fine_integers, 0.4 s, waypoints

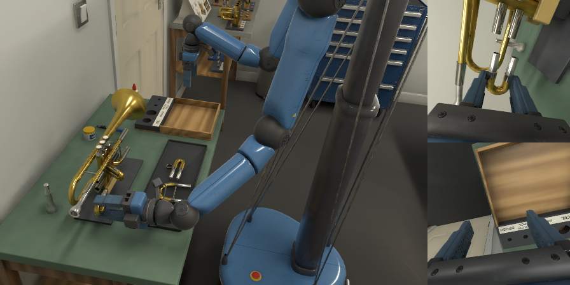R 486 -226 142, 0 0 -100, 0 100 0, 94. L 537 502 96, 99 3 -11, -10 -9 -99, 41. Base. Camera 155 1152 826, 12 -81 -57, -98 -20 7
48595,-22642,14180,-2,-31415,1,9400,53667,50157,9600,-13702,12153,-11918,4144,0,0,0

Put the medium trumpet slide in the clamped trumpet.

48606,-22650,14171,-1,-31414,1,9400,57171,49125,10197,-12406,11705,-11685,3176,4,-1,0
